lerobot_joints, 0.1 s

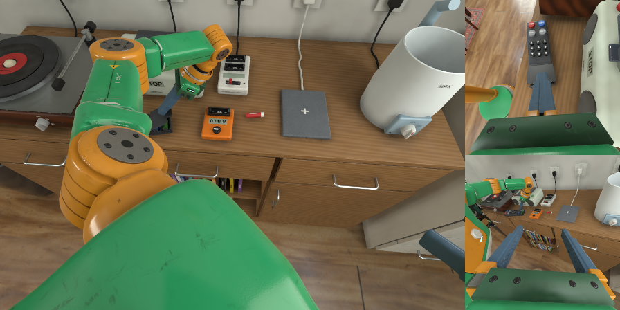R joints 28 56 0 133 -67 73 0, 304 -61 291, 19 88 -43, 89 -34 -32, 80. L joints 51 68 -67 70 61 -108 -32, 222 477 58, -55 34 -76, 52 85 0, 0. Torso joints 792. Camera 95 51 543, 32 37 -87, 76 -65 0
{"right_j1.pos": 28.4, "right_j2.pos": 55.7, "right_j3.pos": 0.1, "right_j4.pos": 132.6, "right_j5.pos": -67.0, "right_j6.pos": 73.2, "right_j7.pos": -0.5, "right_grip.pos": 100, "left_j1.pos": 51.4, "left_j2.pos": 68.1, "left_j3.pos": -66.6, "left_j4.pos": 69.9, "left_j5.pos": 60.5, "left_j6.pos": -108.2, "left_j7.pos": -31.6, "left_grip.pos": 0, "t1.pos": 791.6}

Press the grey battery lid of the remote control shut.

{"right_j1.pos": 28.4, "right_j2.pos": 55.7, "right_j3.pos": 0.1, "right_j4.pos": 132.6, "right_j5.pos": -67.0, "right_j6.pos": 73.2, "right_j7.pos": -0.5, "right_grip.pos": 100, "left_j1.pos": 50.1, "left_j2.pos": 66.1, "left_j3.pos": -66.9, "left_j4.pos": 67.4, "left_j5.pos": 60.0, "left_j6.pos": -105.7, "left_j7.pos": -31.3, "left_grip.pos": 0, "t1.pos": 791.5}
